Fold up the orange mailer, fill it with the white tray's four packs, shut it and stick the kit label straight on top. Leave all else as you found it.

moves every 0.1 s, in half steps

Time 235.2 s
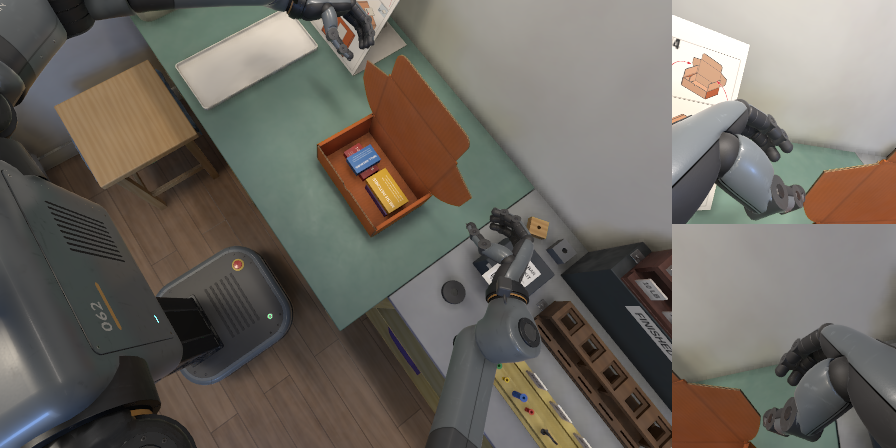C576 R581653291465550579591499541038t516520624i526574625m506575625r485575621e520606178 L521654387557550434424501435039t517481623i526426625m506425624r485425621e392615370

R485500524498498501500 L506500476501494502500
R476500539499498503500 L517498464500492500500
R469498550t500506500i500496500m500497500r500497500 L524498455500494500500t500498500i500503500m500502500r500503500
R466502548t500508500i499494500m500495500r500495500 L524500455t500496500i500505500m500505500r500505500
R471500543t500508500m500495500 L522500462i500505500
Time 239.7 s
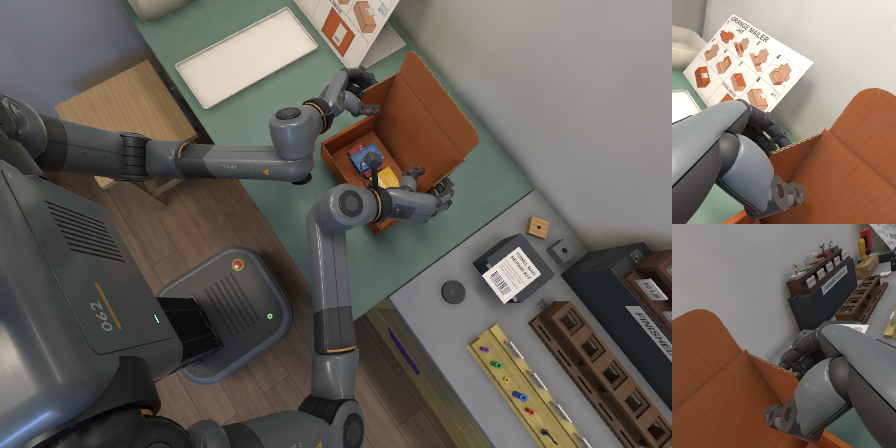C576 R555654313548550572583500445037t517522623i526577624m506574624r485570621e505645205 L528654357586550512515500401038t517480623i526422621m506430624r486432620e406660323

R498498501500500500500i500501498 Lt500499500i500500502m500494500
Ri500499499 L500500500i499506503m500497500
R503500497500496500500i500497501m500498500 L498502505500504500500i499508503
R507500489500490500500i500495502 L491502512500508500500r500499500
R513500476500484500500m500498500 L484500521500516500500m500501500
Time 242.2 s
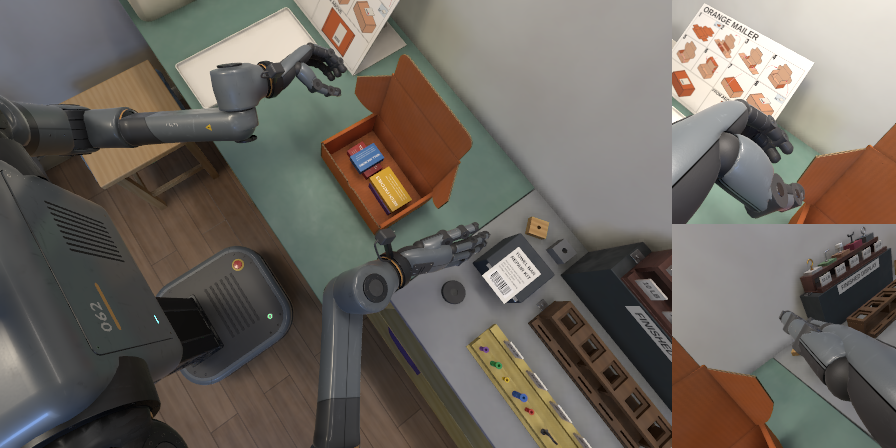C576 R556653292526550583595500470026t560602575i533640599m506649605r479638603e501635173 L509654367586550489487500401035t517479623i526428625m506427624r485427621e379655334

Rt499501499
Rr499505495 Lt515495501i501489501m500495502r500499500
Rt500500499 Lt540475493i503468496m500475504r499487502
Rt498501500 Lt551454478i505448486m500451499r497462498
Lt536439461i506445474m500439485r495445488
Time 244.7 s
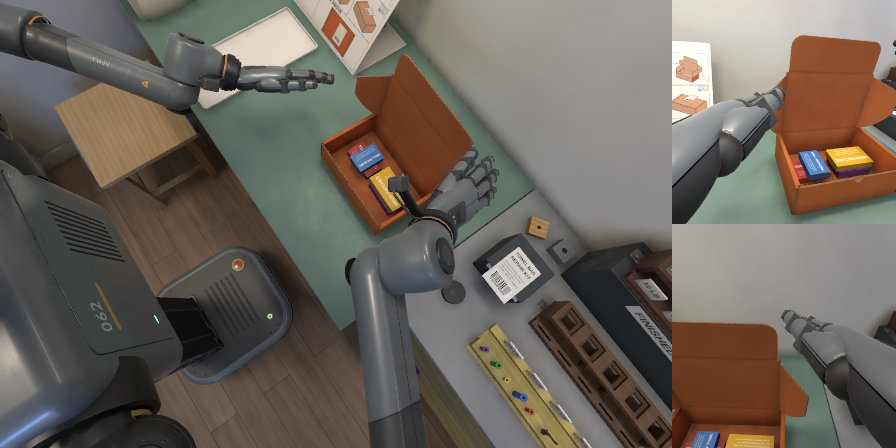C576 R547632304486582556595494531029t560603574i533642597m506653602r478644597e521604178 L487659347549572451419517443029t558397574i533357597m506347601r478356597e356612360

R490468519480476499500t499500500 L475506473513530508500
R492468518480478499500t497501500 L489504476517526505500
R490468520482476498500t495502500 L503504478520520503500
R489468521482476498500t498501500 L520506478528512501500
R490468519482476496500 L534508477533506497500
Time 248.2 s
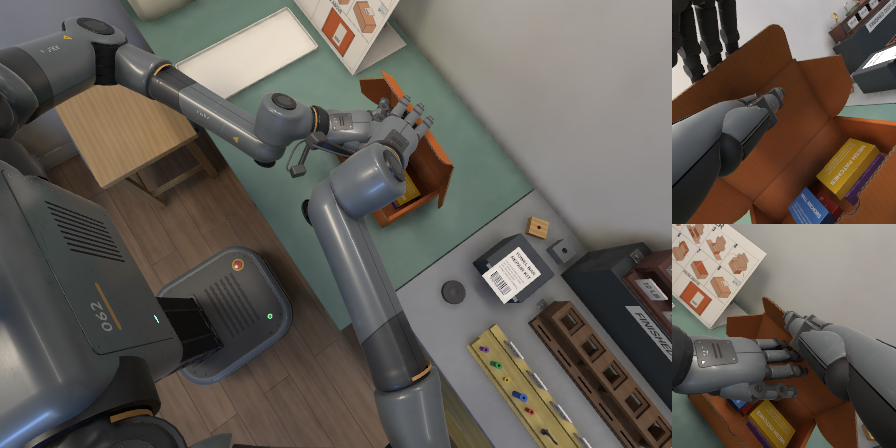C576 R525639321494598518563490577029t557603574i533644595m506653601r478644597e529602203 L527664332544590506411544488028t558397574i533357597m506348602r478358599e400633361

Ri499494507 Lm500499499r500496496
hold
Ri499494506 Lm500499499
hold
R499506498 Lr500496495
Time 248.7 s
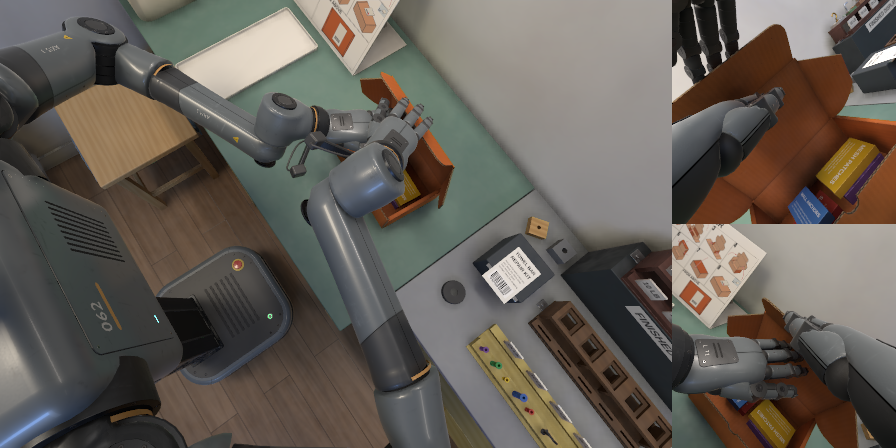C576 R525639321494598518563490577028t557603574i533642597m506653601r478644597e529602203 L527664332544590506411544488029t558397574i533357597m506347601r478357598e400633361

R495512498500502500500
R490522495501504497500 Lm500500501
R485534488502506493500 Lm500500501
R484544485502506489500 Lr500496495
R486546484503504484500e492526490 Lm500500499
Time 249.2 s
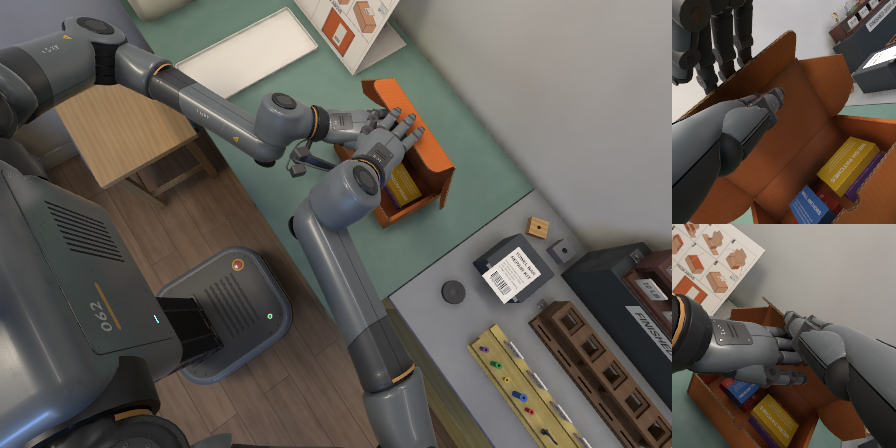C576 R522646319502598522565482574028t557603574i533642597m506653601r478644597e528607201 L527664332544590506411544488029t558397574i533357597m506347602r478356597e400633361

R489542483503502480500i499496505e491524488 L501500504m500501500
R493538479503500480500e491522486 L501512508500500500500m500500499
R493534481501498480500 L497528514500502500500
R496528484501498485500 L485550524498504501500
R497520491499500492500i499496505 L476566534498506501500r500500499e467506497
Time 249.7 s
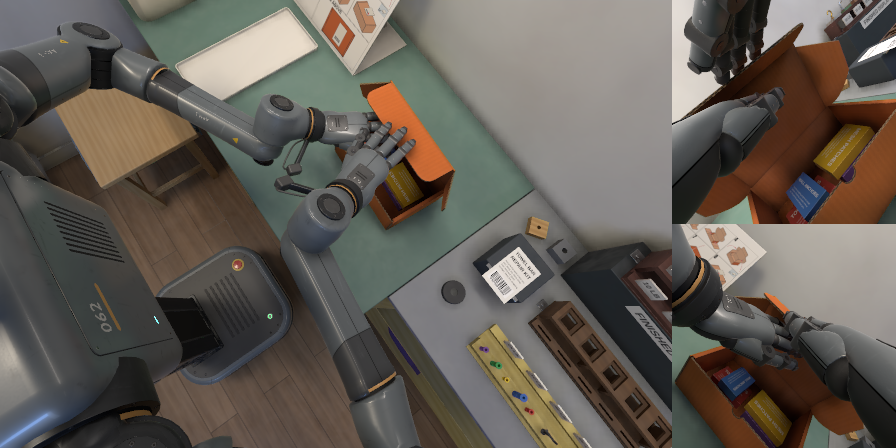C576 R521654315519595525560469573028t557603574i533642597m506653601r478644597e526612198 L525672336545589505411545491029t558397574i533357597m506347601r478353593e397634360

R499512496499500496500 L460566538496504501500r500500501e454504497
R502508499i500497504 L445554535494504502500r500502503e443502495
R504510499500500500500 L439534531486502503500r500503504
R504518501503500497500 L439514526477500502500
R510530505506502494500i499496504 L442500523472500504500
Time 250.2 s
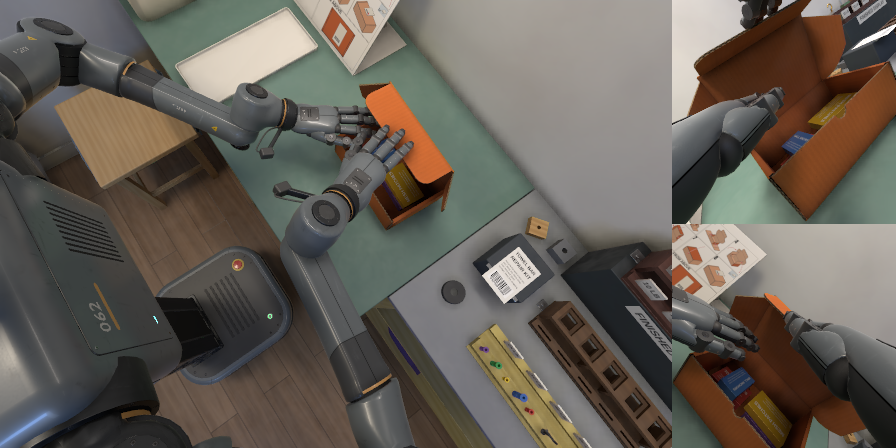C576 R522656315522593528559464573028t557603574i533642598m506653601r478644597e525614197 L509682344543590492410542487029t558397574i533357597m506347601r478356597e382633360

R513538508510502492500i500497502 L446492522466500506500
R514542510512500491500 L448486521463502505500
R519544510511500490500i500499500 L449484523465504504500
R519544512511500490500i500500499 L453478534470506506500
R519542512510500492500i500501497e489524506 L458472547476510509500
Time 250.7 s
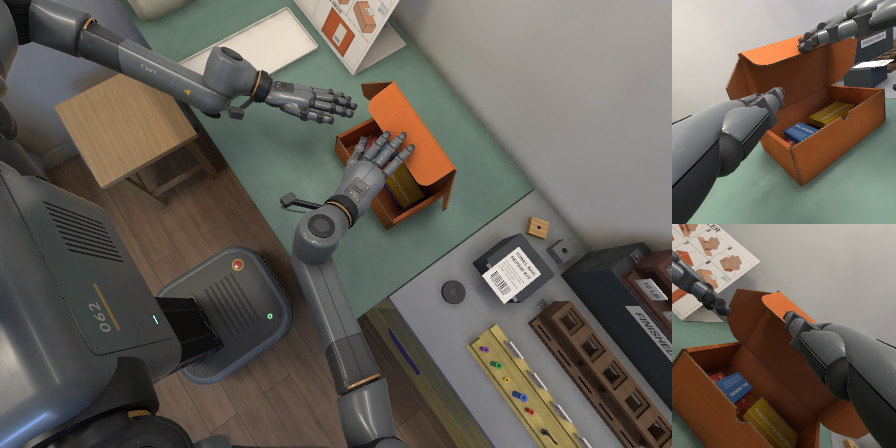C576 R526666318532586539554450567026t557603574i533638603m506654600r478645596e520623196 L495677351538585464407532480029t558397574i533357597m506347601r478356597e372615367

R519534510507500495500i500502496 L461464563483516511500
R513522508503500497500i500504494 L465456574487518511500e527386527
R505506502498502501500r500497503 L482454579489516510500
R496490495496502506500m500497503r500497504 L501458572489516510500
R488470490492500507500r500496504 L530458566493514509500
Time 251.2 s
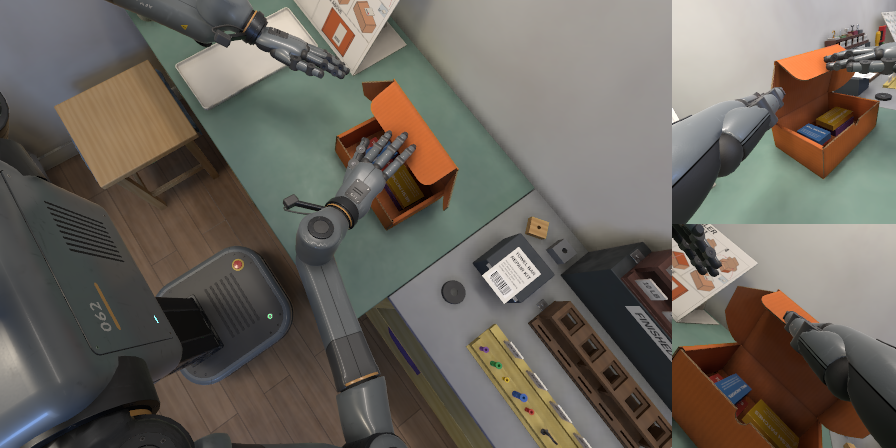C576 R526666319533585541554448566027t557603574i533639601m506654600r478646595e520625197 L490665370524583449403522491029t558397574i533357597m506347601r478356597e380590373

R484454486489500510500m500497504r500496504 L553462559495512508500
R490444491489502510500m500497503r500497504 L567464555496510506500
R501440496487502511500m500499501r500497503e522452509 L565466551497508503500
R513440506487500511500i500503496m500501499r500501499 L550472539499506503500
R526446512488500509500 L533482526499504503500
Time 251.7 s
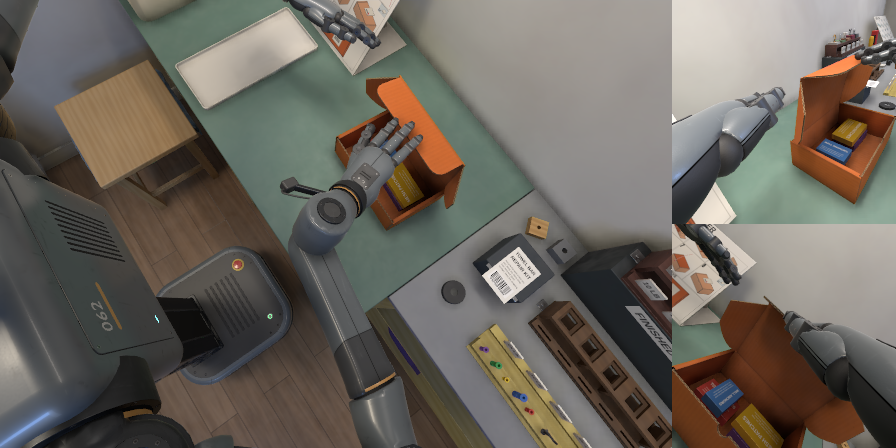C576 R526651318525592531558461571027t557603574i533640600m506653602r478643598e525614197 L506656383515582445401517499029t558397574i533357597m506347601r478356597e400591375

R526460512490500508500r500502498 L516490514
R519472510493500505500r500501499
R510484505
hold
hold
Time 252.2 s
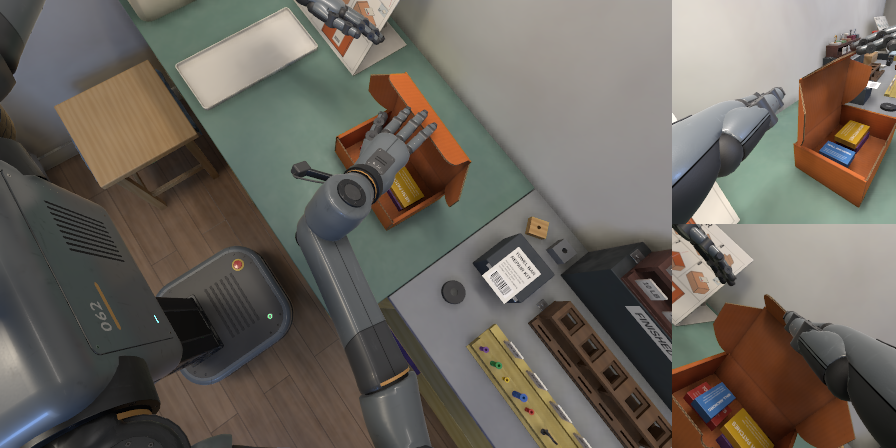C576 R529646319522594527559465573027t557603574i533640600m506653602r478644597e527609200 L507655384515582444401517499029t558397574i533357597m506347601r478356597e403591375

hold
hold
hold
L500502500
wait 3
R503492501499500503500
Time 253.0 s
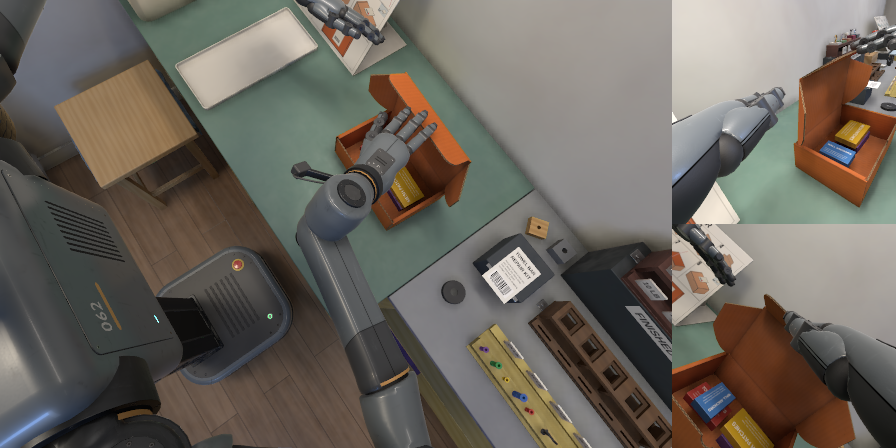C576 R529646320522594527559465573027t557603574i533641599m506653602r478644597e527609200 L507656384515582444401517499029t558397574i533357597m506347601r478356597e403591375

R506484504498500505500
R518480508496500512500
R531482514494500519500
R541486519492500526500i500502497
R544492522491500529500i500502497e509466520
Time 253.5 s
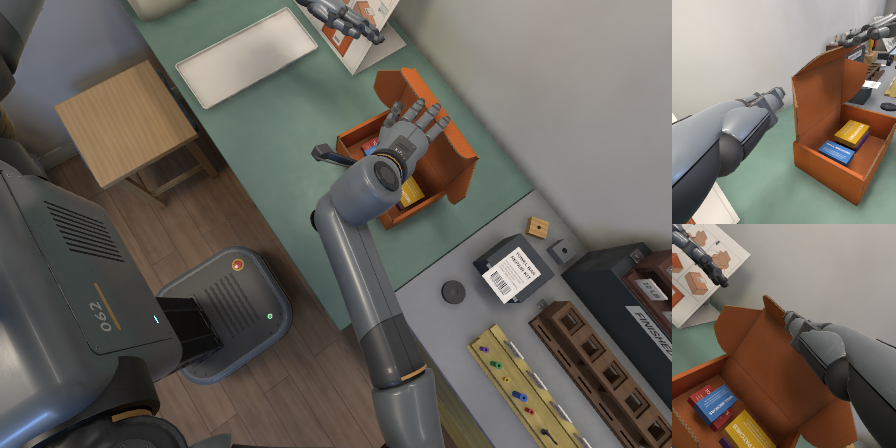C576 R535642323508597522563478574027t557603574i533641599m506653602r478644597e528604202 L507656384515582445401517499029t558397574i533357597m506347601r478356597e403591375

R539504520492502524500i500502497
R530516517493502517500i500502496
R520528514497500510500i500503496m500500499
R510534509i500503495
R499536503i500504494m500499501
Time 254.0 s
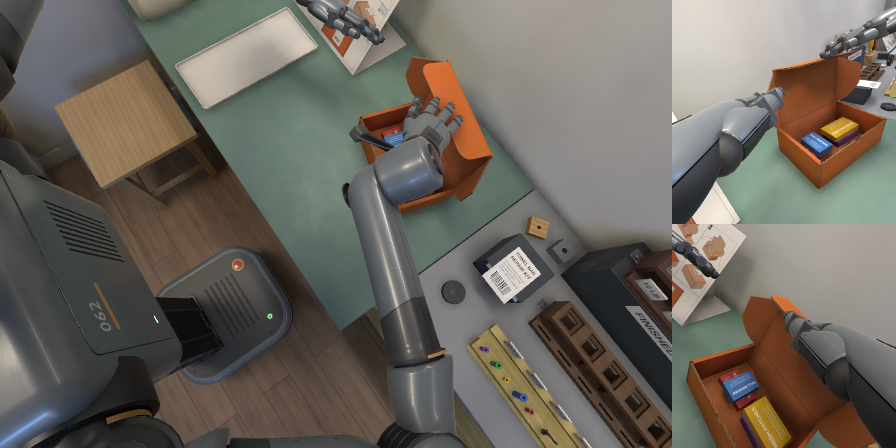C576 R542646327495598518565489575028t557603574i533641599m506654600r478645596e529602208 L507656384515582445401517499029t558397574i533357597m506347601r478356597e403591375

R488532496i500503497m500499502
R479524489500500500500
R470518483501500497500i500502498m500498502r500498502
R468514477r500498503
R466512476501502497500r500498503
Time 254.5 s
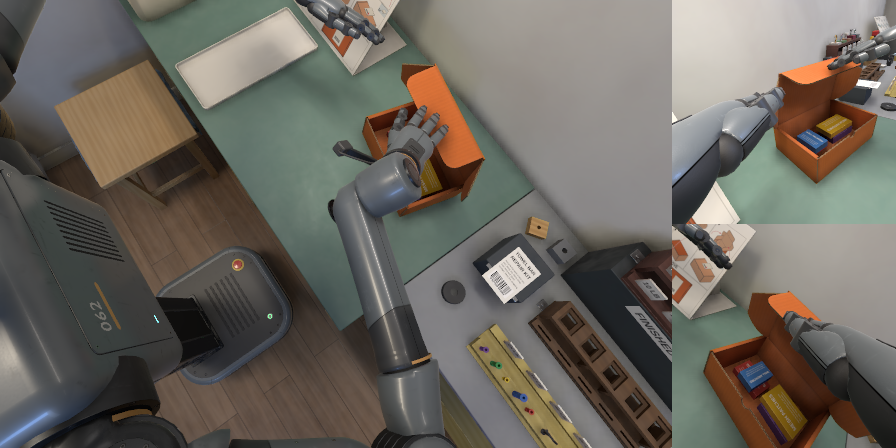C576 R536652324497598519565487575029t557603574i533644595m506653601r478645596e528606204 L507656384515582444401517499029t558397574i533357597m506347601r478356597e403591375

R467512478503500497500m500499502r500498503
R467514478503500497500r500499501e495508481
R465514479503500497500
R465514481502500495500m500499500
R468514482502500495500m500499501r500498503
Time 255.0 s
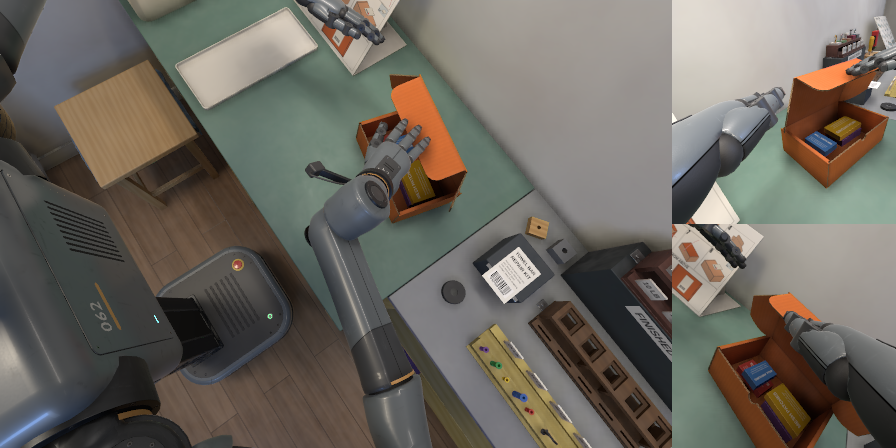C576 R527655318502597523565481574029t557603574i533643596m506654601r478646595e526610199 L507656384515582444401517499029t558397574i533357597m506347601r478356597e403591375

R472514482502500495500m500499500r500497503
R478512487503500497500m500498502r500497503
R487508492501500497500r500498502
R503498501m500498503r500496504
R517484511497500503500
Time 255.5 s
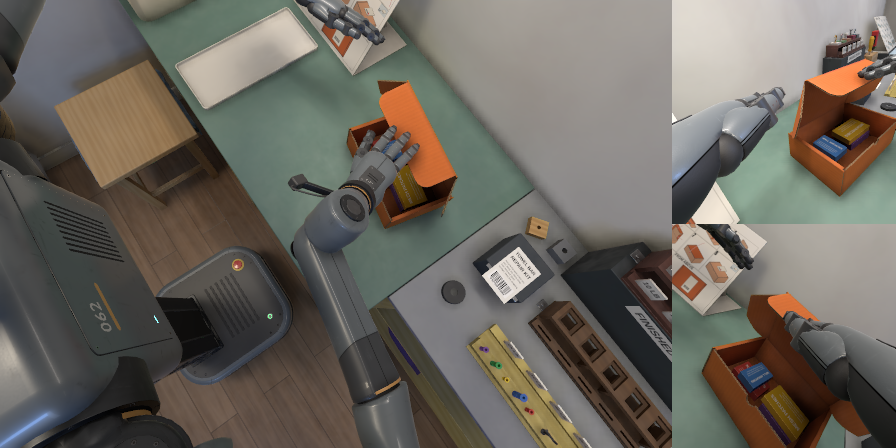C576 R524656316507597525564476573029t557603574i533643596m506653601r478645596e525613196 L507656384515582444401517499029t558397574i533357597m506347601r478356597e403591375

R532464518498500505500m500498502r501496505
R540450517498498505500r500496504e514458510
R537450495501494504500r500497503e509452484 L497500499
R530456466504492501500m500501499r500499501 L494500494
R522470432506490500500m500502498r500499501 L490498489
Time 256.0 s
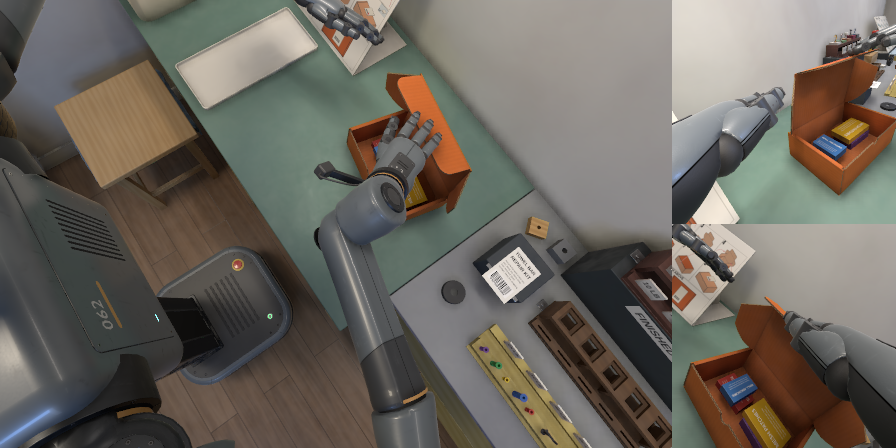C576 R533645316503597526562478576028t557603574i533643596m506651603r479641600e527603193 L506656383515582444401517499029t558397574i533357597m506347601r478356597e402591375

R517482411508486499500r500503497 L488498483500498500500
R516488403510484498500 L485498482
R517492407511486500500 L483498483
R526498412510488509500 L484500485
R533502422510488516500 L484502486500498500500
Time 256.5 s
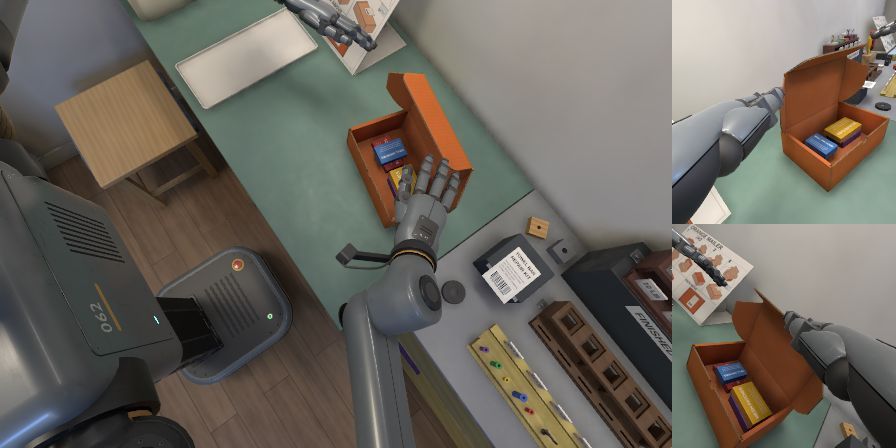C576 R538642291498594535552471581028t557603574i533643596m506653602r478644598e514588166 L502655379515582445401517498029t558397574i533357597m506347601r478356597e396589375

R531502444507492514500 L488502490
R522504467505496513500 L493500492
R518504479502496512500 L497500497
R518504479502496510500 L497502497
R520504478503498509500 L494500496
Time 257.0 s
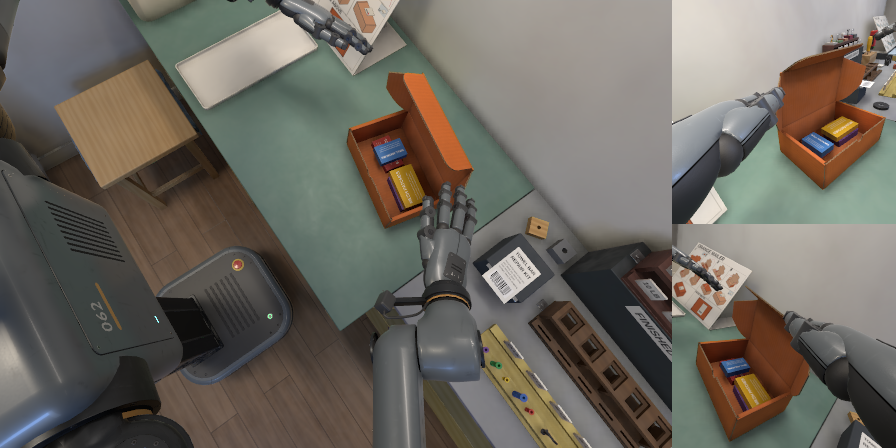C576 R544642281485591539550473582028t557603574i533643596m506653602r478644598e509577162 L500656377516582445401517497029t558397574i533357597m506347601r478356597e393588375

R519504476503498509500 L494498494
R525508474502498510500 L496500495
R526514478500496513500 L497500497
R524516483501494515500 L497500499
R524516483501494515500 L499500498
